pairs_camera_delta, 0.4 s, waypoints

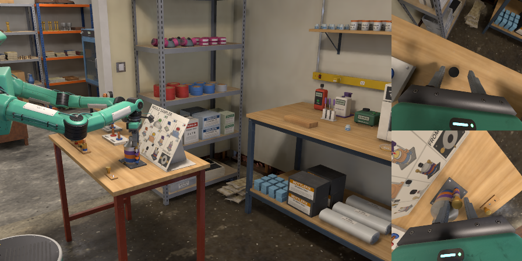R -318 65 1949, 0 96 29, -7 29 -95, 35. L -425 -35 2498, 33 67 66, 79 19 -59, 58. Base. Camera 788, 0 -95 -30

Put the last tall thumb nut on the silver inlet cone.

R: position x=-30 y=-13 z=-30 rotation rx=+0.0 ry=+6.5 rz=+2.1 grip=+3 | L: position x=+0 y=+0 z=+0 rotation rx=+0.1 ry=+0.1 rz=+0.0 | base forward=+0 left=+0 turn_left=+0.0
